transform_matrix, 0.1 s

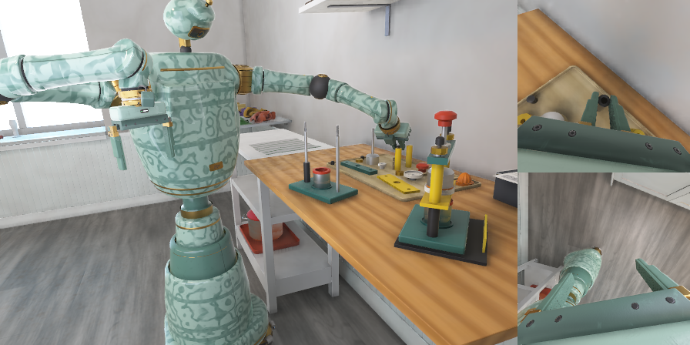R 326 -335 1080, 1 0 -100, 0 -100 0, 110. L 563 549 949, -1 71 -71, 100 3 1, 20. Base. Camera 1019 -691 1241, -67 69 -28, 73 68 -7
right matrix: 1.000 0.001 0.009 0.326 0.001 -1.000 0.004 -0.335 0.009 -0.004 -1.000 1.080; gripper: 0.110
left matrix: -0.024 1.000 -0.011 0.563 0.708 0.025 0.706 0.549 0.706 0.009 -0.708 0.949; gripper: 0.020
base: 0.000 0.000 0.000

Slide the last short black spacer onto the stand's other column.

left matrix: -0.018 1.000 -0.005 0.563 0.708 0.016 0.706 0.542 0.706 0.009 -0.708 0.972; gripper: 0.012
